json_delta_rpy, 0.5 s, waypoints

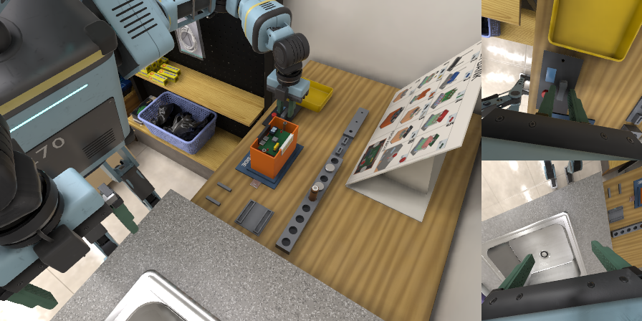R 461 -101 328, 0 0 -100, 0 100 0, 110. L 339 515 35, 0 0 -100, 99 11 0, 24. Base. Camera 701 -58 692, -42 42 -80, 76 65 -6

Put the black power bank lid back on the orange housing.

{"left": {"position": {"x": 0.5, "y": 0.4, "z": -7.4}, "rotation": {"roll": 0.0, "pitch": -0.1, "yaw": 0.0}, "grip": 0.00}}
